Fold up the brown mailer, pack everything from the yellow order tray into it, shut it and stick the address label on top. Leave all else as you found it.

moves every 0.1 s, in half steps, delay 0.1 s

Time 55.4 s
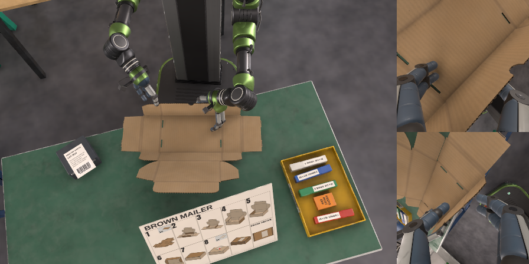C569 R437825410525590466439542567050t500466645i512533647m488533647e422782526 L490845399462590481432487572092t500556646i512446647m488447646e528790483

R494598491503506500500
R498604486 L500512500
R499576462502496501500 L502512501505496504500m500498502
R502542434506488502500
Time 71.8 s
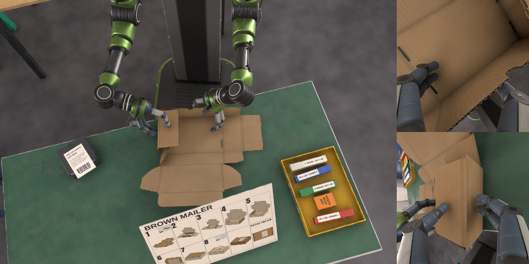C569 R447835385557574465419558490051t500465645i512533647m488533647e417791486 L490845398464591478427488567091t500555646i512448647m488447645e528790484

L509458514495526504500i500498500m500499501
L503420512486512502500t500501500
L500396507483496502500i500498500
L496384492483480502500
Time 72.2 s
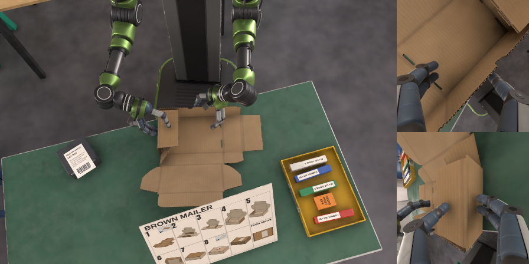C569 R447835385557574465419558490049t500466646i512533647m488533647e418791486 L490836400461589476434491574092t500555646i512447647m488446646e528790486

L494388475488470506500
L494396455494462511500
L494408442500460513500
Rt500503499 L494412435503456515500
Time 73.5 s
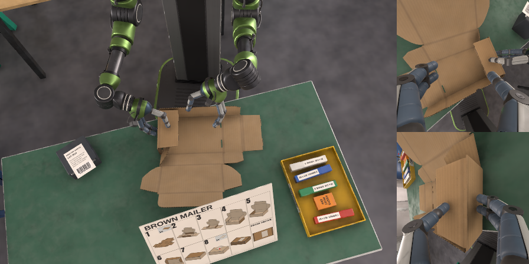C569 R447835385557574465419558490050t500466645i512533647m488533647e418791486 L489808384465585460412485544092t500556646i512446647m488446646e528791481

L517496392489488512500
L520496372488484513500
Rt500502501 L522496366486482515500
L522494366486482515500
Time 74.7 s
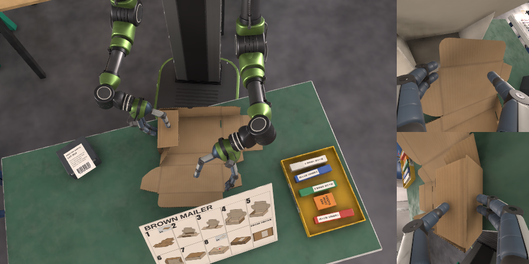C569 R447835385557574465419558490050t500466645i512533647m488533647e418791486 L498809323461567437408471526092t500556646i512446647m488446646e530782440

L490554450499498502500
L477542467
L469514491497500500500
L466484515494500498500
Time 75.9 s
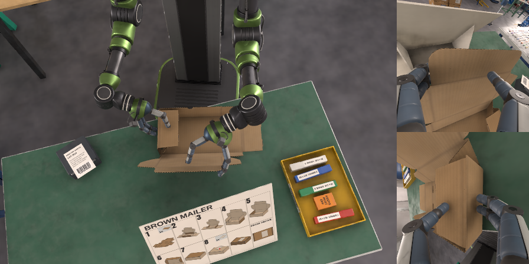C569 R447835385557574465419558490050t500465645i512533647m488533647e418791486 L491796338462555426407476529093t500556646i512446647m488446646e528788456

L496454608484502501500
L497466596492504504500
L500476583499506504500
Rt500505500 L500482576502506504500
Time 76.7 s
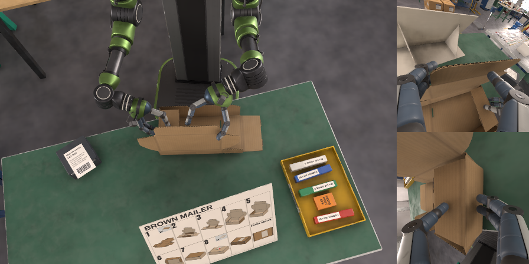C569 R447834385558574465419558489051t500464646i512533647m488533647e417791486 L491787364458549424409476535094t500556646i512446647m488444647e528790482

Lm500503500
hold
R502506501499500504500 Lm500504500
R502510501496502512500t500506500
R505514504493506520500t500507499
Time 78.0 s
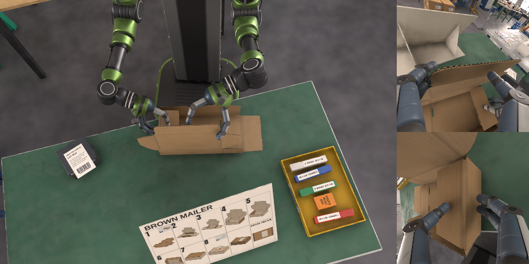C569 R447834385551576461415551489049t500467646i512533647m488533647e418791489 L491787364457549424410475535092t500556646i512446647m488447646e528791483

hold
Rt500505499
Rt500504499 Lm500501501
hold
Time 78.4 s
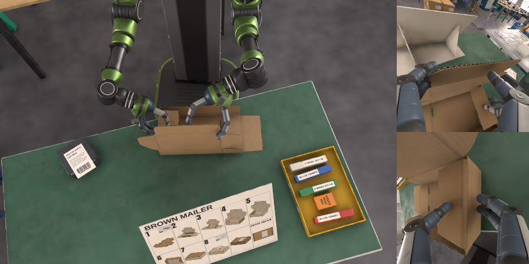C569 R447834385551577461415551489047t500468645i512533647m488533647e418791489 L491786364457549424410475535092t500556646i512446647m488447646e528791482

Rt500503500
Rt500502500 L500500500m500501500
R500504500502500501500 L497502485498498499500
Rt500502500 L497504468m500500499
Rt500501500 L513500462497498498500
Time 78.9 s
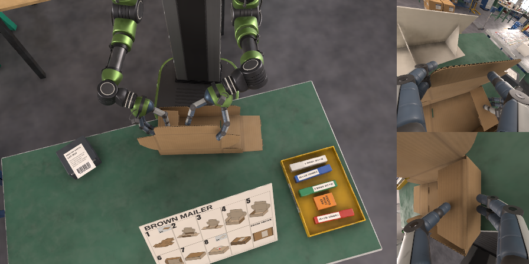C569 R447835385551577461415551489048t500468645i512533647m488533647e418791489 L490787363458549424409476535092t500556646i512446647m488447647e528791482

R500502500 L533496470500498497500
Rt500501500 L546494502505500494500m500499500
Rt500501500 L545498537513504490500
Rt500501500 L533506575521508483500
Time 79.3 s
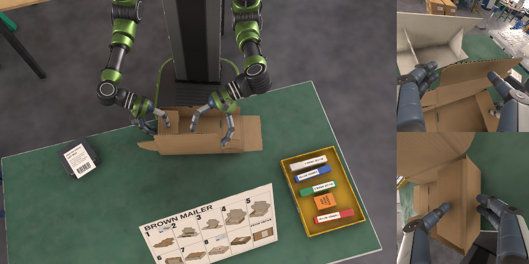C569 R447835385551577462415551489049t500467645i512533647m488533647e418791489 L496787360459551424409478534093t500556646i512446647m488446646e528791478

L518514602530510477500
Rt500500499 L508524614532514474500
Rt500499500 L500534616533516473500
L492560600528524473500
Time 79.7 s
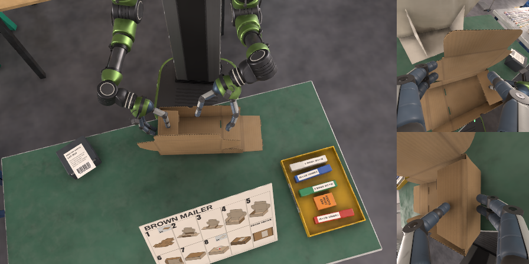C569 R447835385551577461415551489049t500467645i512533647m488533647e418791489 L498789375462566435408483537093t500556646i512446647m488446646e527790483

L483586582523532477500
L475606569519538479500
L472614564516540482500
L470614563515540481500
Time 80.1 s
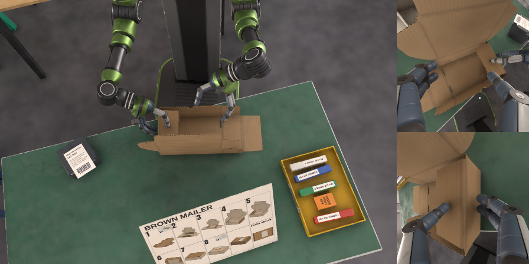C569 R447835385551577461414551489050t500466645i512533647m488533647e418791489 L496803389462578450414490550093t500556646i512446647m488446646e527790489

L472616564515540481500
L474614558513540482500
Rt500500501 L477616553514538485500
L486614532516532489500
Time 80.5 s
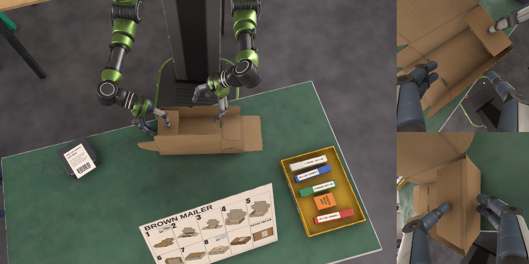C569 R447835385551577461414551489050t500466645i512533647m488533647e418791489 L490825400461586467429494570093t500556646i512446647m488446646e528790491

L494610511518524493500
L502596491518516496500
Rt500501500 L502580484517508501500
L501556483513496500500
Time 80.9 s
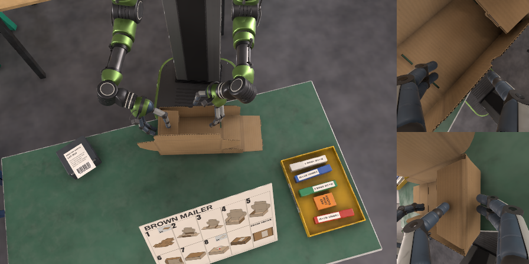C569 R447835385551577462414551489050t500465646i512533647m488533647e418791489 L490842401460590481437488577093t500556646i512446647m488446646e528790484

L497536488510482500500
L493518490506470499500
L490514493503464500500
L492512494503472502500
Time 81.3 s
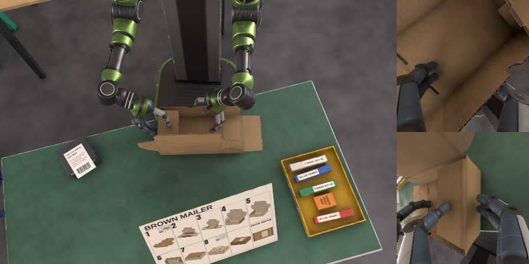C569 R447835385551577461414551489050t500466646i512533647m488533647e418790489 L489845398463590478427487568092t500556646i512446647m488448645e528790484

Lt500499500m500497502
Rt500501499
hold
Lm500497502
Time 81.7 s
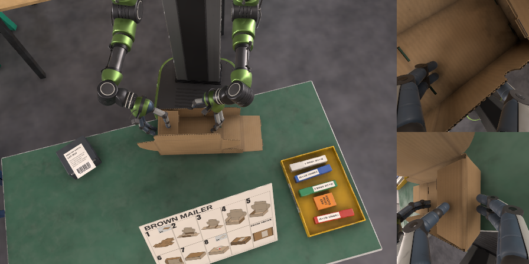C569 R447835385550577461414551489050t500466646i512533647m488533647e418791489 L489845397465590476423487563093t500556646i512446647m488447646e528790485

Lt500498500m500496502
hold
hold
R502512504496504509500 Lm500495501
R502520507491506518500
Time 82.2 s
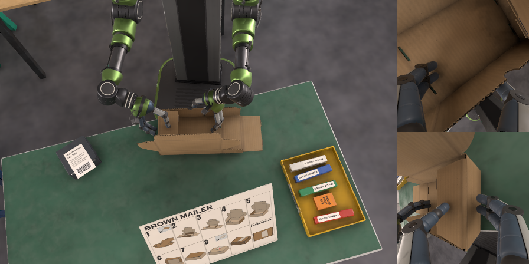C569 R447835385550577461414550489050t500466645i512533647m488533647e418791489 L488845397466591475423488563092t500556646i512446647m488447647e528790486

R502520507489506517500
L500512503504498505500
Lt500498500m500494500
Rt500501501
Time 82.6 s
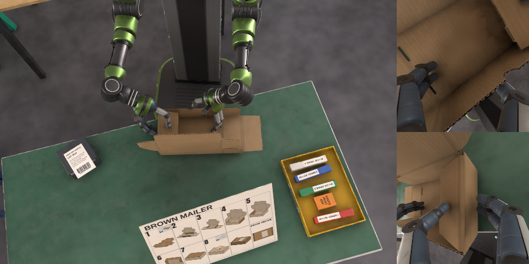C569 R447837386543579456410543489050t500466645i512533647m488533647e419790493 L488845398466590475423488563092t500556646i512446647m488447647e528790486

R502502501502500501500
Lm500494500
L502512501
hold
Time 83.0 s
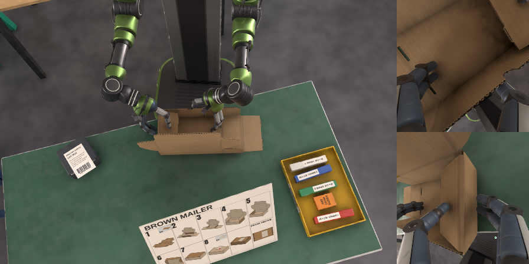C569 R447837386543579456410543490050t500466646i512533647m488533647e419790493 L488845398465590475423488563092t500555645i512446647m488446647e528790486

R503504500501500508500 Lm500494500
R503508500500502523500
R504512501501504536500
R506514502500506543500
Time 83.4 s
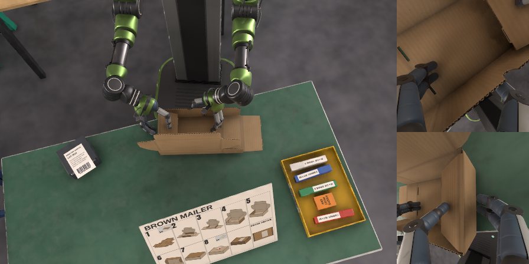C569 R447838386535583456407534491050t500466646i512533647m488533647e418790494 L488845398465590475423488563092t500555645i512446647m488446647e528790486

R504514501499508544500 Lm500493500
R503514502499510544500t500502499 Lt500499500
R503512502499514544500
R502512504500516546500
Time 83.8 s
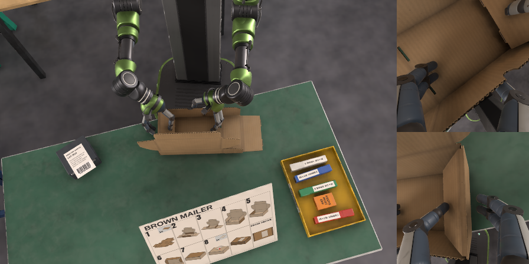C569 R447841386511589455401510496050t500466645i512533647m488533647e417790496 L488845398465590475423488563092t500555645i512446647m488446647e528790486

R499510504499516544500
R498508503499518544500t500501500
R498506503499516534500
R499504502499510522500
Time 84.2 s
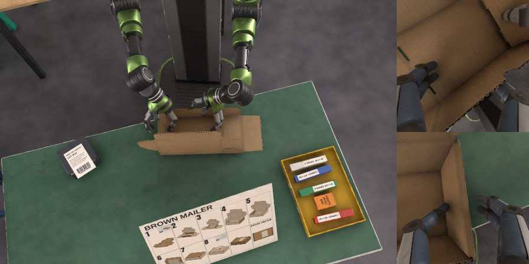C569 R446842387487588455401488504049t500466645i512533647m488533647e416790497 L488845398465590475423488563092t500555645i512446647m488446647e528790486

Lm500492500
Rt500500501 Lt500499500
hold
Lt500499500
Ri500495500m500495500 Lt500499500
R501504496500502503500 Lt500499500
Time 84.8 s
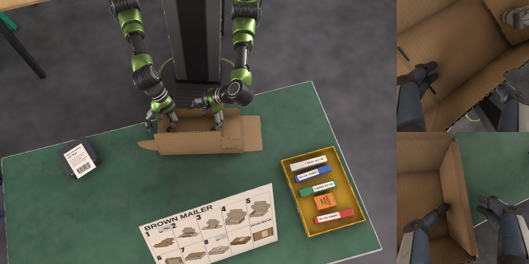C569 R446842387481587455402482507050t500465646i512533647m488533647e415790496 L488845398465590475423488563092t500555645i512446647m488446647e528790486

R500506493i500495500m500494500 Lt500500501
R500506490i500494500m500494500 Lt500500501
R500506490500502503500i500495500m500494500 Lt500499500
R499506492i500495500m500494500 Lt500499500m500491500
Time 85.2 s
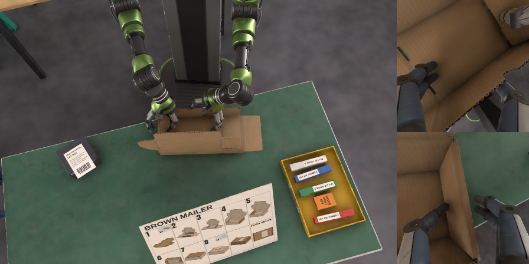C569 R446843387479587455402481508044t500465646i512527647m488527647e415790495 L488845398465590475423488563092t500556646i512446647m488446647e528790486

R499504494i500494500m500494500
Ri500494500m500494500
Ri500494500m500494500 Lt500499500
R498500499i500494500m500494500 Lm500491499
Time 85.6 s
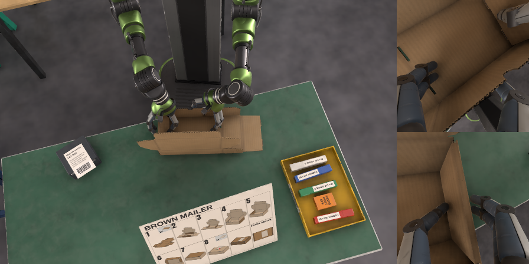C569 R446843386478587455402480509037t500465646i512520647m488519647e416790494 L488845398465590475423488563092t500555646i512446647m488446647e528790486

Ri500494500m500494500 Lt500499499
Ri500494500m500494500
Ri500494500m500494500
Ri500494500m500494500 L502512501m500491500
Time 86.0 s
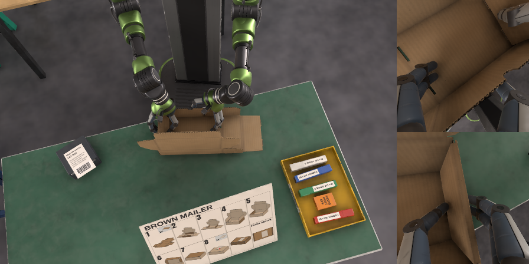C569 R446843386478587455402480509031t500465646i512514647m488513647e416790494 L488845398465590475423488563092t500555645i512446647m488446646e528790486

R498500499t500501499i500494499m500494499
Ri500494499m500499499 Lt500499501
Rt500510498i500494497m500493497
Rt500520495i500489495m500488494 Lm500491500
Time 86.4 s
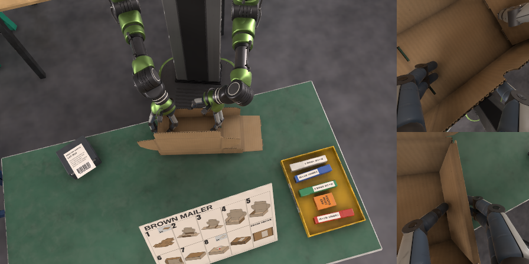C569 R445843386478587455402480509027t500464646i512508647m488508647e416790494 L488845398465590475423488563092t500555645i512446647m488446646e528790486

Rt500527492i500484491m500482491
Rt500521493i500484491m500483491
R500498500t500520494i500482491m500481491 Lm500490500
Rt500517495m500481491
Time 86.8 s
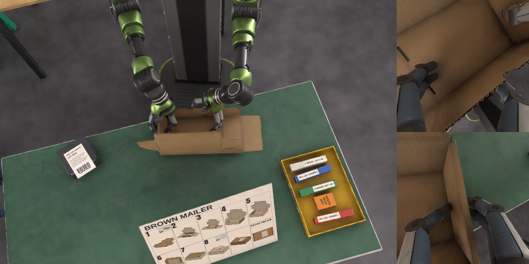C569 R445843386478587455402480509013t500476643i512505645m488505645e416790494 L488845398465590475423488563092t500555645i512446647m488446646e528790486

Ri500482492m500481491 Lm500491500
Rt500513496i500485493m500484492
Ri500485493m500484492 Lm500494500
R502498501 Lm500495500
Lm500496500
Lt500500501
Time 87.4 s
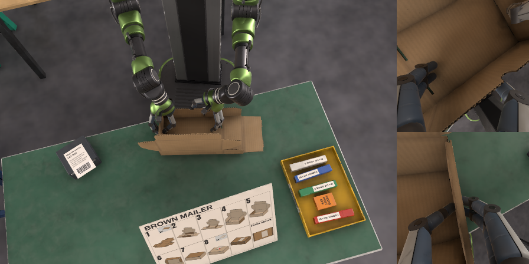C569 R444843386478587455402480509004t500479643i512500645m488500645e416790495 L488845398466590475423488562094t500555646i512446647m488443646e528790486

Lt500501500m500497501
hold
Lm500498501
Lt500499500
Lm500498501
R503502500 Lm500499501
R502510501
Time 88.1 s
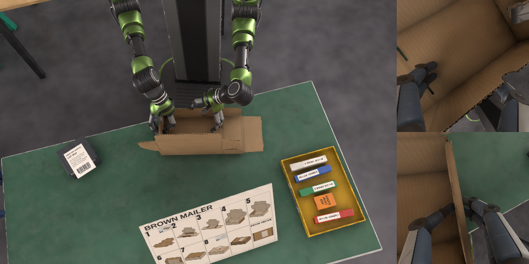C569 R444843386478587455402480509004t500479643i512500645m488500645e416790495 L488845397466590475423488562094t500556646i512446647m488443646e528790486

R502518501 Lm500500501
R502526501
R500532500 Lt500498500m500501501
R499540502
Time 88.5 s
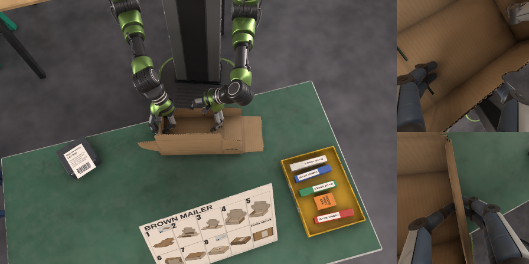C569 R445844385479586454402480509003t500480642i512501645m488501645e416790495 L488845398466590474423488563094t500556646i512446647m488443646e528790486

R497540500t500514495m500485492
Lm500503502
hold
R498522503
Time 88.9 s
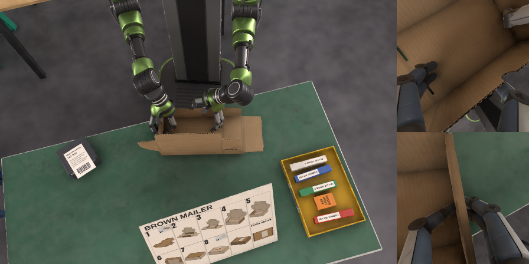C569 R445847385479586454402481509003t500481642i512501645m488501645e416790495 L488845398466590474423488563094t500555646i512446647m488443647e528790486

Lm500504501
hold
L502512501506502505500m500504501
R499516502 L508508503506514505500m500505501
R500510500 L514502505505528504500
R500506500 L516482509500532503500
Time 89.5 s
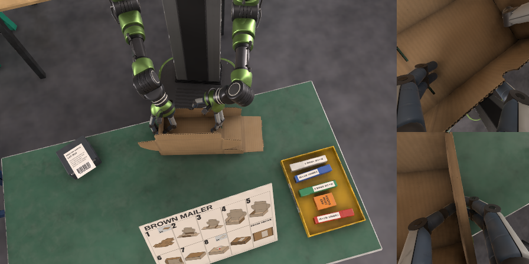C569 R445847385479586454402481509003t500481641i512501645m488501645e416790495 L489845398465590476425488566092t500555646i512446647m488445646e528790485

R500500500 L513456512495528504500t500501500m500504501
R500494500 L507420510488512503500m500501501
R500490500 L501396508483498502500m500498500
R494488501 L496398505485482503500m500497499
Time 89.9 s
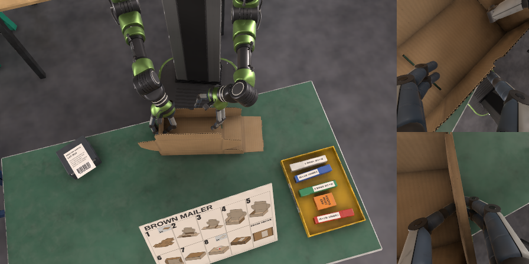C569 R445846385479587455402480509003t500481642i512501645m488501645e416790495 L491838399461589478435490575091t500555646i512446647m488448648e528791484

R490490503t500509498i500490495m500488494 L496416505492470507500
R483494502t500507498i500491495m500490495 L499448504503462510500
R479498501t500508498 L501472506509458512500
R477498500 L502488507513456512500
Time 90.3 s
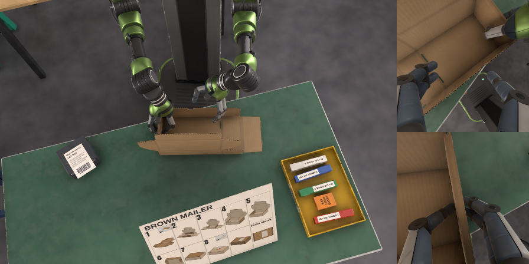C569 R443845385478587455402480509004t500480642i512501645m488501646e416790495 L491824399463587468422489562092t500555646i512446647m488446647e528790492

R476500502t500510497i500490495m500488494 L503494510515456514500
R476500502 L504496511515456514500
R475500503500502500500 L504496511515456514500
R476498502 L504496511516456512500
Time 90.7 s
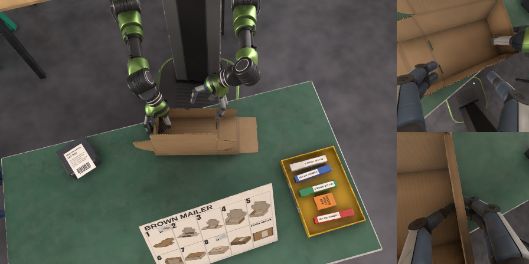C569 R439845385478587455402480509004t500480643i512501645m488501646e416790496 L491824400464587467412480542092t500555646i512446647m488446647e528789496

R476498502 L503494510516456512500
R476498502 L503494510515456514500
R476500502500502500500 L503494510515456514500
R476500502 L503494510515454514500
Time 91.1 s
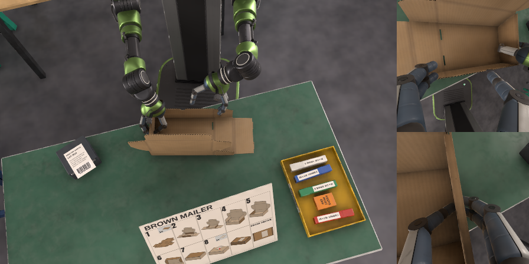C569 R435845385478587456402480509004t500480643i512501645m488501646e416790497 L492823402467588466406469513092t500555646i512446647m488446647e528787504

R476500502 L504494511516454512500
R474498501499502502500 L504496511514456511500
R474498501 L504494511513456512500
R474498501 L503496510513456512500
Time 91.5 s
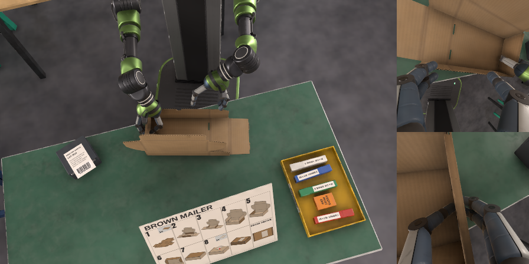C569 R431845385478587456403480510004t500480643i512501645m488501646e417790497 L493822403469589466408463486092t500555646i512446647m488446647e529785511

R476500502 L503494510515456514500
R477500500500502500500 L503494510515456514500
R476500502 L504494508516456512500
R476498502 L504496508516456512500
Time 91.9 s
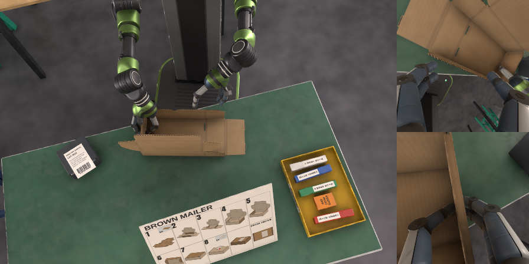C569 R427845385477587456403480511004t500480643i512501645m488501646e417790498 L493821404471590466418459461092t500555646i512446647m488446647e531783516

R476498502 L504494508516456512500
R476498502 L503496510516454512500
R477502500 L503494510513458512500
R484516501 L502494507508470509500
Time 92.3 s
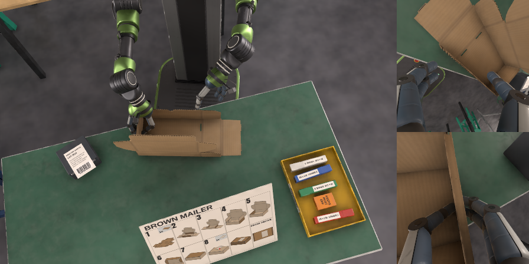C569 R423845385477587456403480511004t500480643i512501645m488501646e418790498 L494821406473591468432459440092t500555646i512446647m488446647e534781519

R492530501
R497528500
Rt500511496i500489495
R498518503502502501500t500513496i500488494m500486493
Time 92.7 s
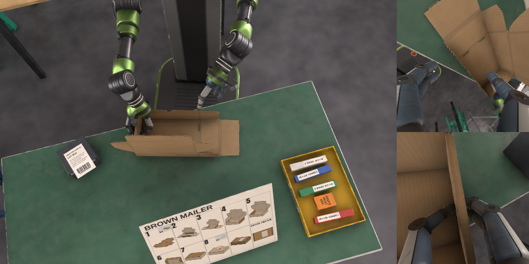C569 R422847385477586455403480511004t500480642i512501645m488501646e418790498 L494820406474591467439458433092t500555646i512446647m488446647e536780521

Rt500515495i500486493m500484492
Rt500516494i500485492
Rt500515495i500484491m500483491
L498500499
hold
L496502495
hold
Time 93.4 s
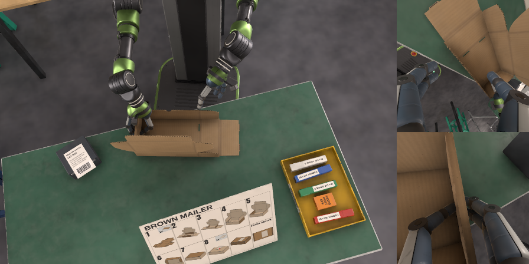C569 R422847385477586455403480512003t500481642i512501645m488501646e418790498 L494820406474591467439458433092t500555646i512446647m488446647e536780520

hold
L498500499
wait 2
L500542497500498500500t500493500i500507500m500508500
L502586494t500488500i500511500m500512500
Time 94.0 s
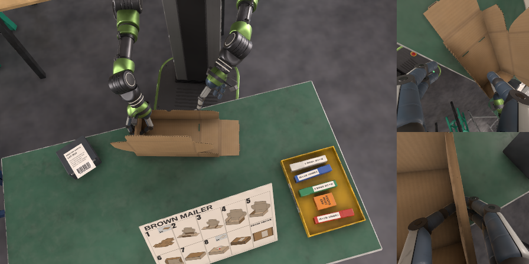C569 R422847385477586455403480512003t500481642i512501645m488501646e418790498 L494820406474591467439458433092t500555646i512446647m488446647e536780520

L502620491t500488500i500511500m500512500
L502620487t500488500i500512500m500512500
L500592467501502498500t500489500i500512500m500511500
L498558446502506497500t500496500i500503500m500503500
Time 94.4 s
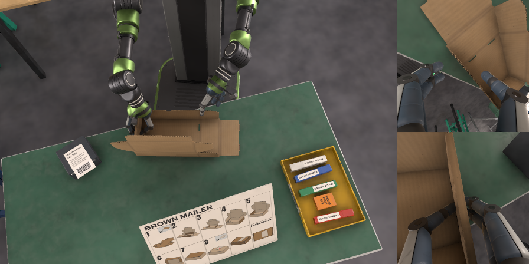C569 R422847385477586455403480512003t500481642i512501645m488501646e418790498 L494836405474591467440458432067t500542646i512458647m488459647e536781519

L491526423507516498500t500489498i500508499m500509499
L481506413512528497500t500497500i500502500m500502500
L467496415519536495500t500490498i500509499m500508499
L457492424523540493500t500503500i500502500m500500501
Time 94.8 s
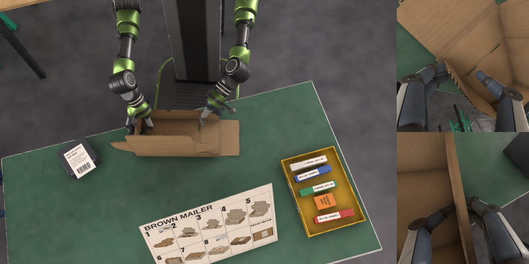C569 R422847385477586455403480512003t500481642i512501645m488501646e418790498 L492843393472592474433462437048t500532645i512465647m488467646e531788500

L450492444529540492500
L446492459530540493500t500505501
L444492475530540493500m500500499
L441494482529540495500m500501499
